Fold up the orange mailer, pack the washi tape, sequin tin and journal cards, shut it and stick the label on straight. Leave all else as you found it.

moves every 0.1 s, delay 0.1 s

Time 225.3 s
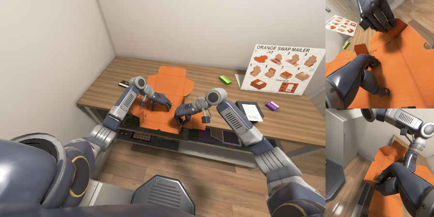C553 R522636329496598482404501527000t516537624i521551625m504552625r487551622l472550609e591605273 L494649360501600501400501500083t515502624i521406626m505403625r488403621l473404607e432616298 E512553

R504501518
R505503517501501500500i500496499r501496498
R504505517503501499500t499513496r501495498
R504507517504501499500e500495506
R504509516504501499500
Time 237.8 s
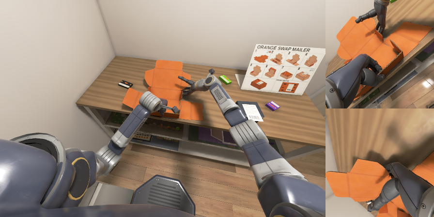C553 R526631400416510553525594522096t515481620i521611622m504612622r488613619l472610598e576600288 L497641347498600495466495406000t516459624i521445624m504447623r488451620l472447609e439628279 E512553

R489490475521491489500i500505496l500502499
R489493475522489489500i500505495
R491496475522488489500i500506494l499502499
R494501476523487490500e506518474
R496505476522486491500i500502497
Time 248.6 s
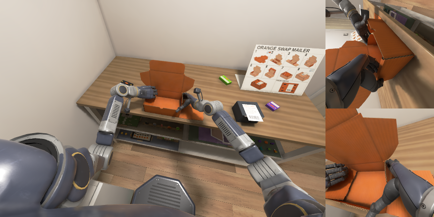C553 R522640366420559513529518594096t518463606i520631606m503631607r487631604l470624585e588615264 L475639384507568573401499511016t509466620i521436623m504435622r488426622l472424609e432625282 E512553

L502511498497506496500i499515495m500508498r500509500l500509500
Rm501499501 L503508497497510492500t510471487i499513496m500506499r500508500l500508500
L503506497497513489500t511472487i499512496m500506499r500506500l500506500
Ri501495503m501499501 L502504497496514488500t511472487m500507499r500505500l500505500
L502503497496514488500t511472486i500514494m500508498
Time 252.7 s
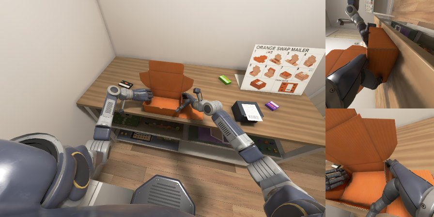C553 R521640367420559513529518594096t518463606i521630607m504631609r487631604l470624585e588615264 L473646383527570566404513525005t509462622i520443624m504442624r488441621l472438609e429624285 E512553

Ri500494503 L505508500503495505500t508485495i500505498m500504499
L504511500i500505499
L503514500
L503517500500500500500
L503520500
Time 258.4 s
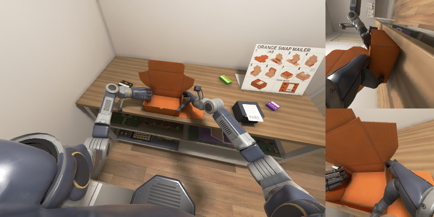C553 R521638367421560514529517594096t508465607i521626610m505629609r487631604l470624585e588614264 L473643383538567564408519534007t514464624i521442625m504442625r488440621l472437609e428621287 E512553

Rt498505503i501500500 Lt501495498
R501501499501500500500t499504503i500500499 Lt501494498
R502498499498505501500t500504503i500501500 Lt500494498
R506494498495511503500t501504503i500501500 Li500502499m501503499l501500500
R516494496496509507500t503502502i499501500
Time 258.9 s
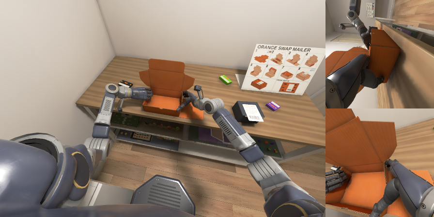C553 R522637366421559517536521591096t509468609i522627609m504630608r487631604l470624585e587615262 L473643383538567564408519534006t513464624i521443625m504442626r488440621l472437609e428621287 E512553

R527496493498504511500t505497498i499502498e508504482
R536499491501500513500t505496497e510504477 Lt500495499i500501500
R539500491503498514500e507505478 Lt500496499i500500501l499500500
R525499494502498509500 Li500501500
R509499498501499503500t501499499 Li500501499
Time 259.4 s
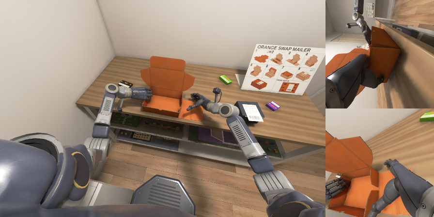C553 R538635363411541519532528591096t515465607i521629607m504630608r487631604l470624585e590617252 L473643383538567564408519534007t513464624i521442625m504442626r488440621l472436609e428621287 E512553

Ll500501500
R499500499
hold
hold
R500499498 L500499498
R499499497 Li500500501l501501500
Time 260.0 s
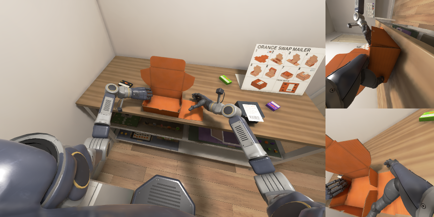C553 R538635363411541519532528591096t515464606i521629607m504630608r487631604l470624585e590618252 L473643383538567564408519534007t513464624i521442624m504442626r488440621l472437609e428621287 E512553

L500499498
hold
hold
hold
L501506500501501501500t500493498i500502499
L502512500e498498502
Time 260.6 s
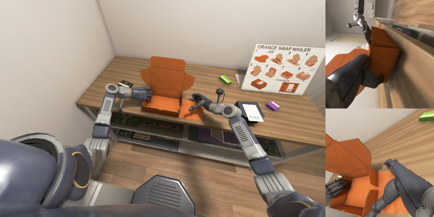C553 R538635362411541519532528591096t515464606i521629607m504630608r487631604l470624585e590618252 L473643383538567564408519534007t513464624i521442626m504442626r488440621l473437609e428621287 E512553

L502511500m500504499
L501512499t499492497i500502499m500504498
L501514499t500491497r500501500
L501516499t503489497i500503499l499501500
L500519499
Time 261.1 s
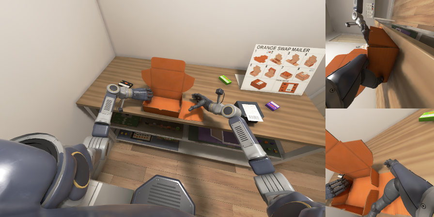C553 R538635363411541519532527591096t515464606i521629607m504630608r487631604l470624585e590618253 L473645384538568563408519534006t512464624i521443625m504443625r488440622l473437609e427620289 E512553

L500521499
hold
Lt504490497r500502499l500502500
hold
hold
L501520499503503498500
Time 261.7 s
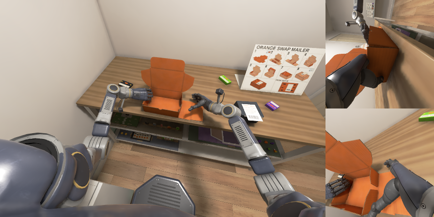C553 R538635363411541519532527591096t515464606i521629607m504630608r487631604l470624585e590618253 L473646385537569562408519534005t512463624i521443625m504442625r487440621l472438610e427620290 E512553

L500520499503505496500
L500520499503506496500
L500519498503506496500
L501519498503506495500l501502500
Rl499502498 L501519498503506495500
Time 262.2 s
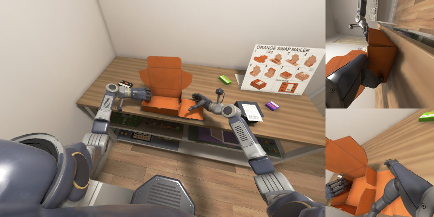C553 R538635363411541519532527591096t515464606i521629607m504630608r487631604l470624585e590618253 L472646385545568559411525539005t512463624i521443625m504443625r488441621l472439609e426618293 E512553

hold
Rl499502497
L503518498504503498500
hold
hold
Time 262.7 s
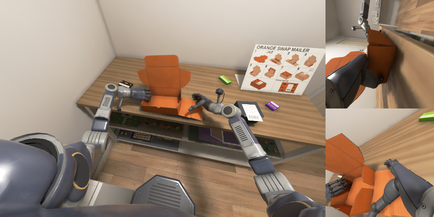C553 R538635363411541519532527591096t515464606i521629607m504630608r487631604l469625583e590618253 L472646385548567557413528540005t512464624i521443625m504444625r488442621l473441610e426617294 E512553

R500500509499499506500t500503504i500496504m500495504r500496504l501497504 L504518497504500502500
R499498516499498512500t500511509i500488510m500488510r500488510l503490511 L504517497505497505500t504491497m500502499r500499500l499501500
R498497518500497514500t500511509m500488510r500488510 L505515498505496506500t504492498i499502499
R497497517500497513500t500509507i500489508m500489508r500488508l502492508 L504515498505495505500
R485499514501498508500t500506504i500495504r500494504l500497503 L502514499t504493498l500503499
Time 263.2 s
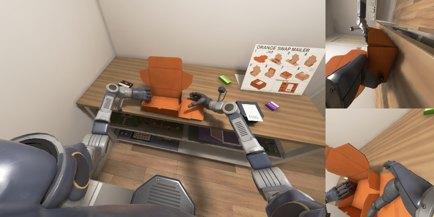C553 R537633369405526515523532592096t515474615i521619616m504619618r487620614l472617592e587617260 L473646384538569561408519535006t512464623i521443625m504443625r488440621l472439610e427620290 E512553

R472502509502500502500t500504503i500496503l500497503 L501514499m500503499r500499500
R466504507503501499500t500499500i500499500r500499501l500497503 L501514499504500500500l500504499
R468504506503500499500t500498498i500496502m500498501e492501508 Lt504494499i500501500l500503499
R480503503t500498498i500499500m499500500e496499505
R493501501t500502501i500501500
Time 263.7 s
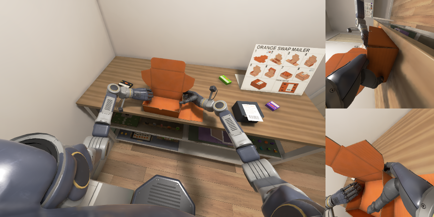C553 R523634373403522515521529593096t515477617i521613620m504614621r487615617l472612597e583617264 L473646384536569562408518534006t512463624i520443625m504442625r487439621l473439610e428620289 E512553

Rt500505502i500499500m500499500
Rt500501501i500501500m500501500 Ll500502499
Rt500501500i500499500m500499500
Ri500501500m500501500
R500501502
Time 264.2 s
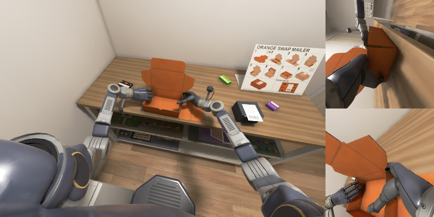C553 R523634373404522515521529593096t515480618i521613620m504614621r487615617l472612597e583617264 L473646384536569562407518534006t512463624i520443625m504442625r487439621l473438609e427621289 E512553

hold
hold
R499500501
Ll500501500
hold
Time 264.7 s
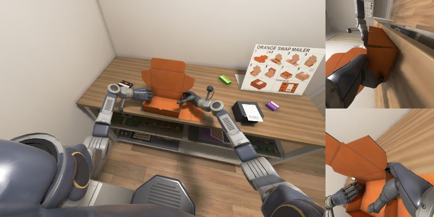C553 R523634374404522515521529593096t515480618i521614620m504614621r487615617l472612597e582617265 L473646384536569562407518534006t512463624i520443625m504442625r487439621l473438609e427621289 E512553

R512499496499501500500 L501512499503499501500t504489497i500504499m500504499
R533495489498502500500 L502511499504496504500t505483494i500507497m500506498r500501500l500502499
R547493480498500494500 L503508499505495506500t505482493i500508497m500507497
R550495473499496485500e527493478 L504506499504494506500i500509497
R538498477500495484500e524491484 L504504499504494506500t505483494l500501500
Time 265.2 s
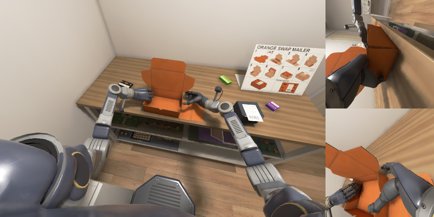C553 R538632367405528515524530593096t515480618i521614620m504614621r487615617l472612597e590616256 L473646384529570565405511529004t512461623i521443625m504442626r487439621l473438609e428622286 E512553

R518500488500497491500 L504502500504493506500r500501500
L503501500503495505500t505482493i499507497r500501500
hold
hold
L500501499501499500500t504483494i500506498m500505498r500501500
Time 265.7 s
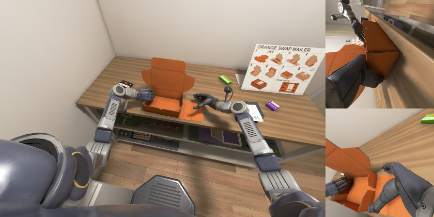C553 R545633362409539512524527593096t515480618i521614620m504614621r487615617l472612597e593615253 L474646383518570569403503522004t512462624i521443624m504443625r487440621l473439609e429624283 E512553

Lt504481493i500508497m500506498
Lr500502500
Lm501506498
hold
R499499498
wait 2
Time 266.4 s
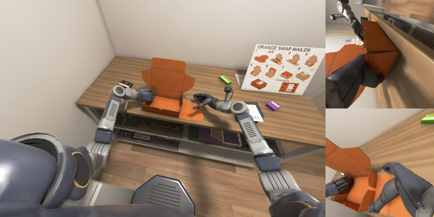C553 R545632362409539512524527593096t515480618i521614620m504614621r487615617l472612597e593615253 L474646384518569570402503522004t512462624i521443624m504442625r487441622l473439609e429624283 E512553

R500500499
hold
R502500497501499499500t500503502i500494503m500495503r500495503l500491506 Lt505477490i499510496m500507497r501503499l500501500
R513501490508496494500t500510505i500487505m500487504r500488505l500485509 Lt507465481i499516493m500511495r501505498
R525501481516492490500t500511506i500487505m500487504r500487504 Lt508460477i499519492m500512495l500502500
R531501477519491488500t500510504i500490503m500489502r500489502 Li499519491r500505498
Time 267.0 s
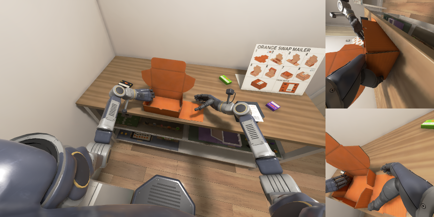C553 R550633358411545511519514597096t515488623i521603624m504604625r487604621l472599605e593617248 L474646383518569570402503522003t512461623i522444624m503443625r488441621l473440609e430624282 E512553

R531501478519491487500t500508502i500491501m500488500r500488500 Lt508461477l500502500
R529502479519491486500t500507501i500488500m500488500r500488500 Li496519491
R527502480518491485500t500507500i500489500m500488500r500488500l500494503e500503484 Lt508460476
R522501480517493483500t500511500i500489500m500488500r500488500l500486503e499503483
R520500480517495482500t500511500i500490500m500494500r500494500 L500500499
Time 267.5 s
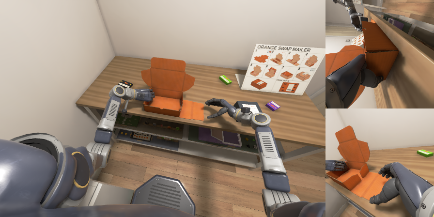C553 R566635347425563517503477597070t515501625i521586626m504585625r487586622l472591609e591621238 L474646383517570570402503522003t511461623i517444624m503443626r487442621l473441609e429624283 E512553

R518500481517496482500t500511500i500496500m500495500r500495500
R516501482515496483500t500502500m500499500r500497500l500498500
R508504489509497490500t500509499i500494499m500495499r500497500l500499500 L499500500500500497500m502512494r501505498l500502499
R499506497t500502500i500498500m500498500 L499499500499500495500
R495508501t500504500 L498499500499500495500
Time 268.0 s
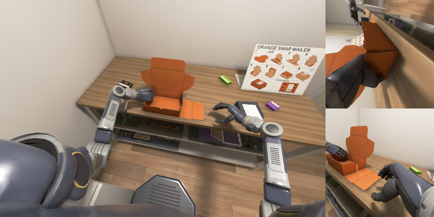C553 R573637341439574529491457590050t515513624i521577625m504579625r487580622l473582609e585624231 L474646384520570569403506522003t511461623i517444624m504443625r487442621l472442609e429624283 E512553

R494507501 L498500500500500495500
R494507500500500499500 L498500499500500494500
R495507500 L498500499499500494500
R494509500 L498500499499500495500
R494510501 L498500500499500495500
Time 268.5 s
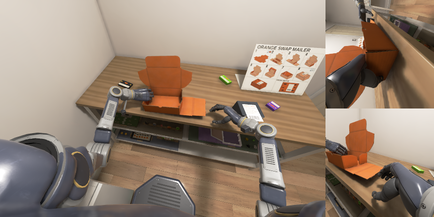C553 R570641341440575528490458590051t515514625i521579626m504579625r487580622l473582609e583625231 L473646384526569567404515522003t512461623i517443624m504443625r488442621l473442609e429624283 E512553

R493511501
R492510501
R489506502e498501500 Lt508461477i503521491l499500500
R486501503e499500501
R486496503501498500500e501499503
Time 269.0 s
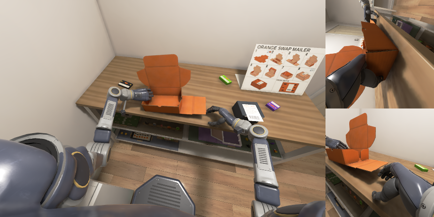C553 R565645343440575528490458590051t515514625i521579626m504579625r487580622l473582609e581626231 L473646384528569567404518522003t512461623i517443625m504443625r488442621l472442609e429624283 E512553

R487494503502496499500e503499505
R492495501502497499500e504499504 L501499499501500502500t508463479i502519491m501511495r500504499l500501500
Re502499501 L502499499502500505500t506469484i503515493m500509496r500503499l501501500
L502500499502500507500t506470486m500508497
L502500498502500507500t505471486i502514494
